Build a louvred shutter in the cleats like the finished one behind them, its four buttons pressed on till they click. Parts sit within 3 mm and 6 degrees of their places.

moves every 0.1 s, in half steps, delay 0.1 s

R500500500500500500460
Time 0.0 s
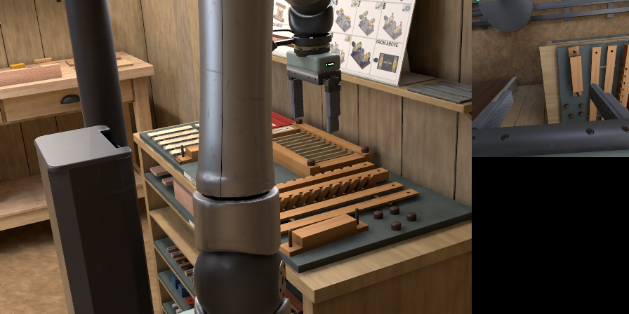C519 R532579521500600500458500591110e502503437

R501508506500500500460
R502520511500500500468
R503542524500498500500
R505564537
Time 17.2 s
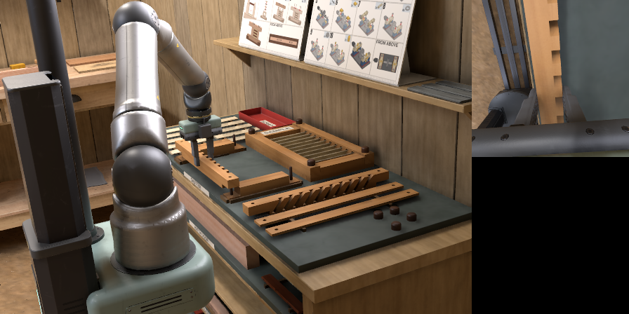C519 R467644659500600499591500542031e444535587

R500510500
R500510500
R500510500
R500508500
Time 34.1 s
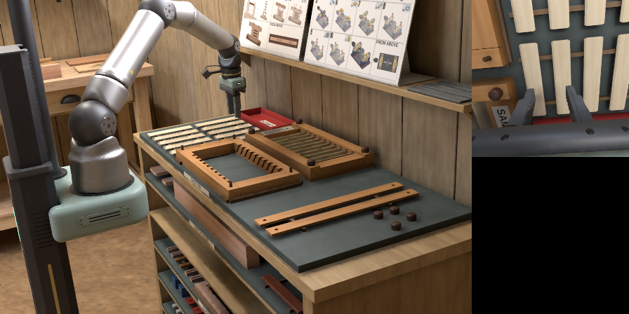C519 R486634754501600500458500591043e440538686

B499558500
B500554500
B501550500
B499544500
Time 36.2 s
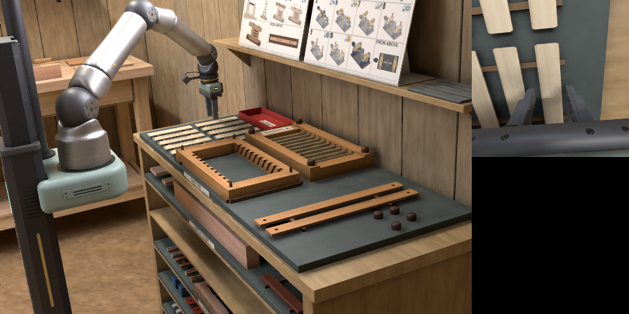C519 R467650794500600500458500591043e424545729

R500522500
hold
hold
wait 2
R500500500499500502460
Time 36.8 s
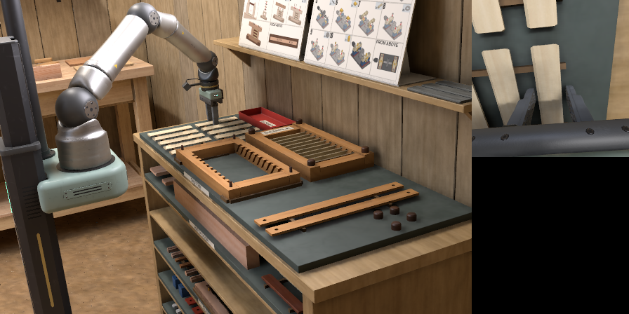C519 R467653794500600500458500591043e424547730

R500500500499500502460
R500500500500500500465
hold
R500492500
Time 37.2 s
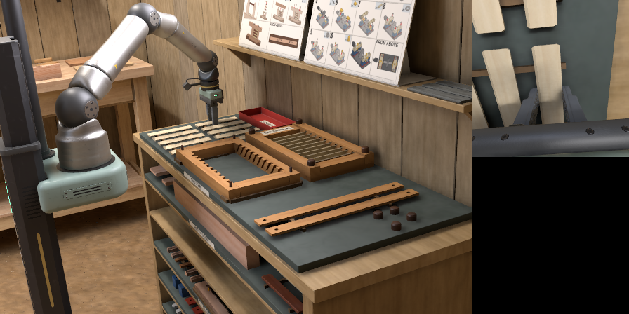C519 R467653794500600500458500591033e425547730

R501476498
R503450492498500499500
R504424479493500496500
R509422453489500495500
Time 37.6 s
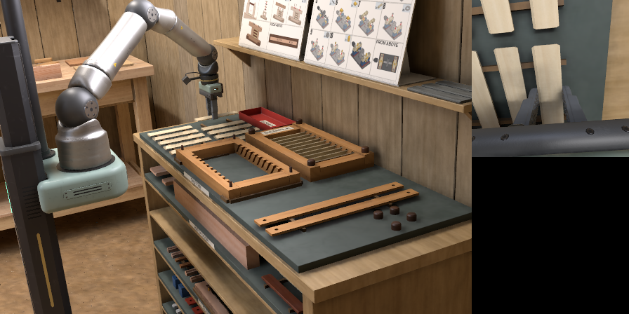C519 R468642792502600498458503591033e422541727

R516440425486500493500
R524464403484500492500
R524484396483500493500
R527496391484500494500
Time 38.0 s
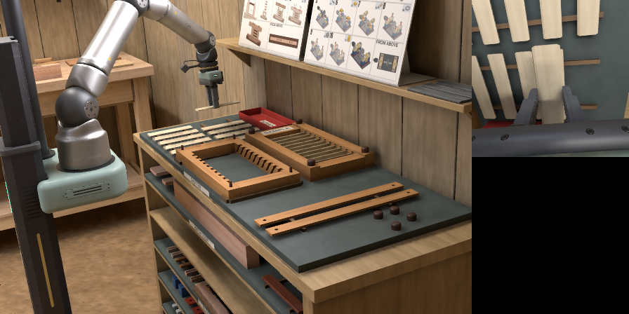C519 R472633772507599487458515590033e419530719

R527500391486500493500
R524500391486500493500
R526500392486500493500
R526500392484500494500
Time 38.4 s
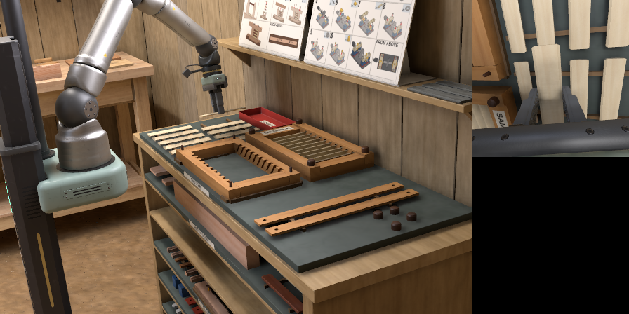C519 R477633748512596476459527587033e417524711

R524500391484500494500
R524500391486500493500
R526500392486500493500
R526500392486500493500
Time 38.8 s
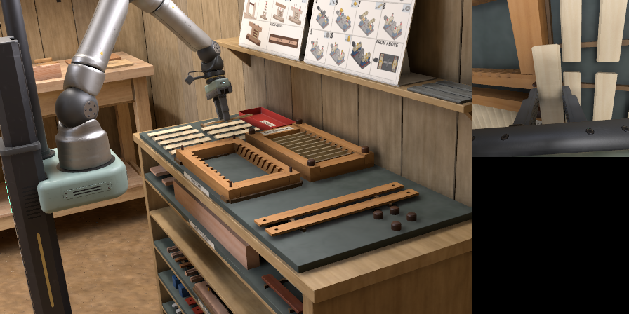C519 R482633723516593466461538584033e416519705

R526500392486500493500
R524498391487500494500
R526500392487500494500
R525500394486500493500
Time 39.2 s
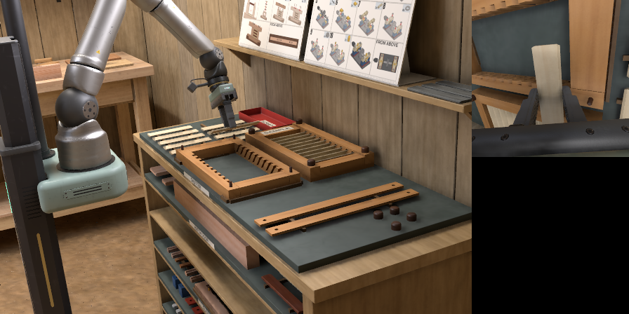C519 R488633699521588457463548579033e417517701

R523500393486500493500
R524498391486500493500
R526498392486500493500
R526500392486500493500
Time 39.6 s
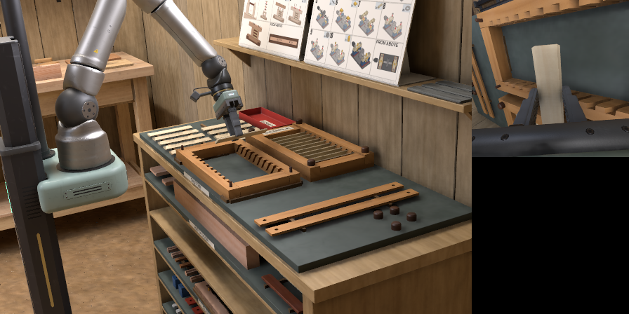C519 R493633675525581447465558574033e419517698

R526500392486500493500
R525500394486500493500
R525500394486500493500
R525502394486500493500
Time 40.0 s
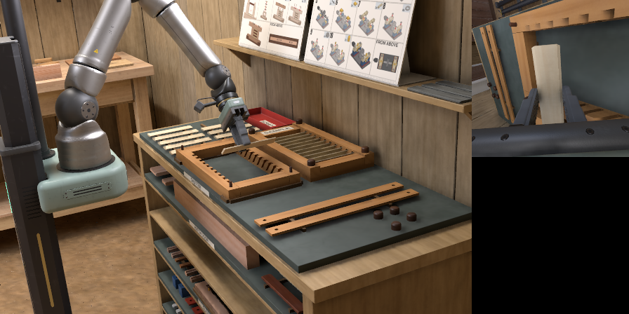C519 R498633651529574439469567567033e425520699

R525504394486500493500
R522512402487500494500
R518526416487500494500
R508534448489500495500
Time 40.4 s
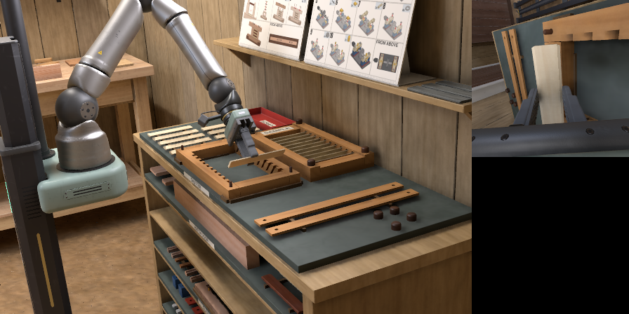C519 R503637629532566432472575560033e435532706

R498532489
R493522510
R496510509
hold
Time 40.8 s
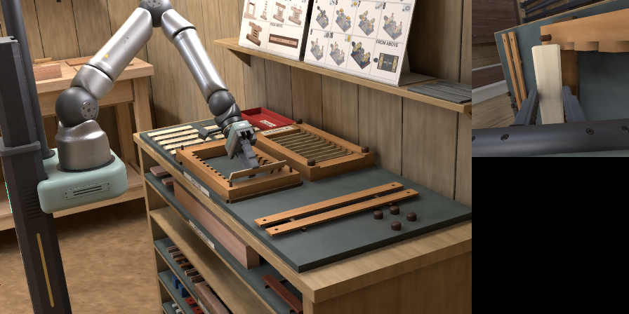C519 R502641628532564430473577558033e438540714

hold
hold
R497506505
R495514511
R493520517
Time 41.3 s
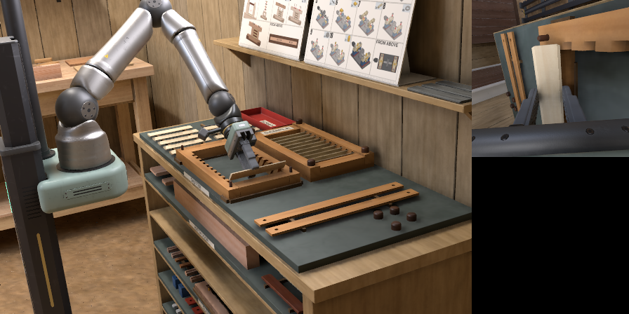C519 R501642629532564430473577558033e437541715

R491522518
R492522516
R493520514
hold
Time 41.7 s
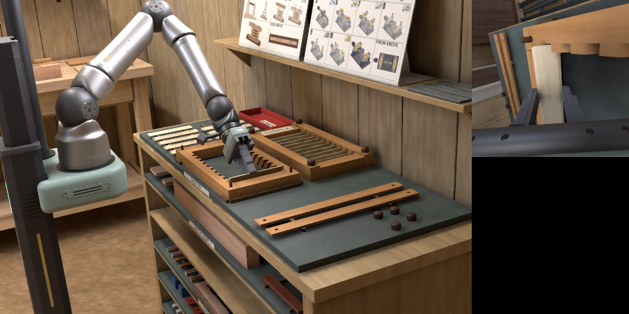C519 R500647632532564430473577558033e437545720

R501504503
hold
R500500500
R500500500498500499511
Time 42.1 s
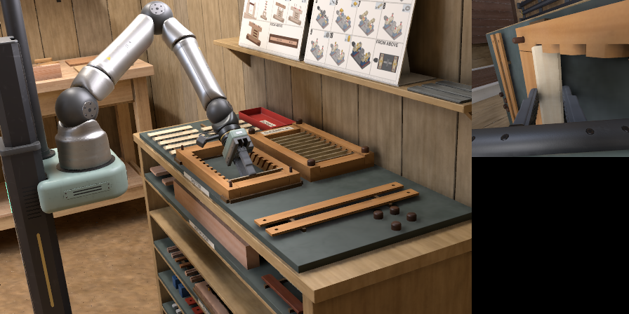C519 R500648633532564430473577558033e437546720

hold
R500500500500500500500
hold
R499498502
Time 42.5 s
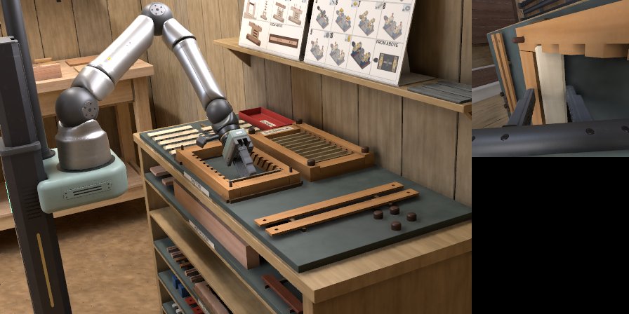C519 R500648633533564430473577558044e437546721

R495490511
R489478524502500501500
R482454538508500503500
R471438551514500507500
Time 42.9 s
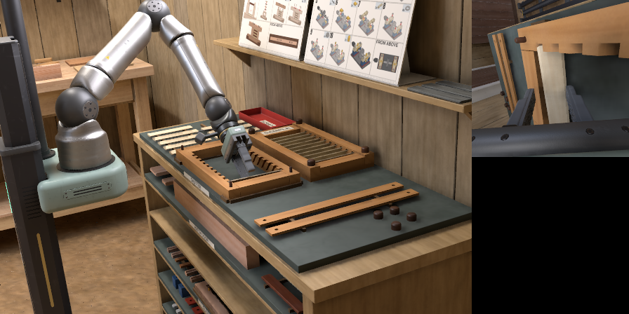C519 R498644637532565431472576559044e431536715

R459448569521500512500
R451470585526500512500
R445486593527500513500
R443496597527500513500
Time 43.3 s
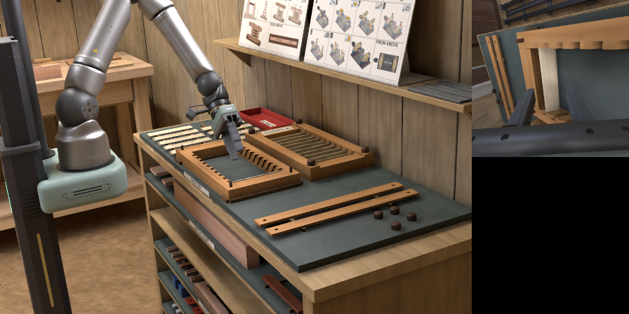C519 R489635654527578443467563570044e418515696

R445502598524500514500
R442502598524502514500
R441502600527502513500
R441502600527500513500
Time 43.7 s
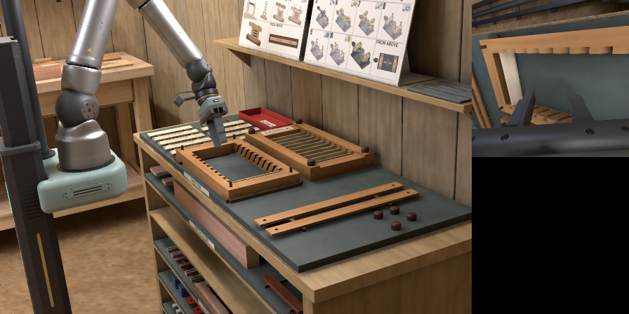C519 R476634675519589459462545581044e410509688

R443504601527500513500
R444506599527500513500
R444512599527500513500
R444520599527500513500
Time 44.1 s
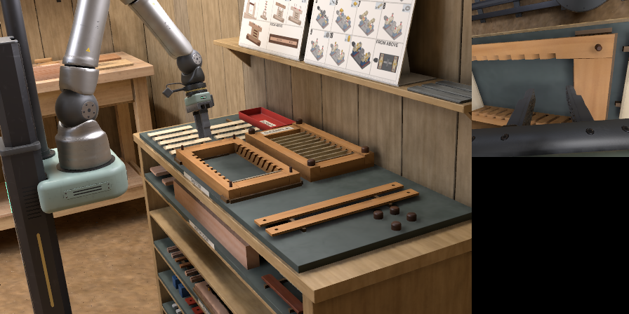C519 R464635697511597478459524588044e407507685

R447532594524500514500
R452538583523500513500
R465532563519502510500
R478524541513502506500
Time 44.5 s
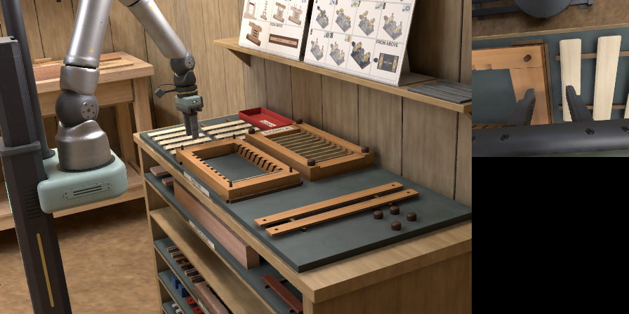C519 R453641717502600495457505590044e410509688

R490514519508500503500
hold
hold
hold
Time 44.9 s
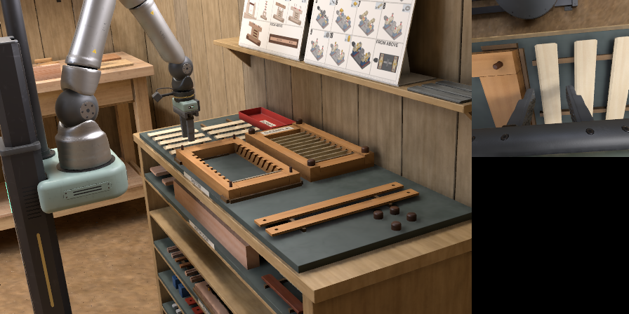C519 R451643721500600500457500591044e411510689

R500510500
R501518498
R503530499
R501538498
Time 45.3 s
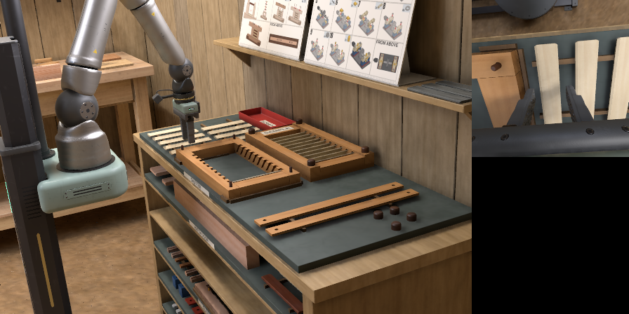C519 R451646720500600500458500591044e414512691

R501534498
R500522500
R500510500
hold
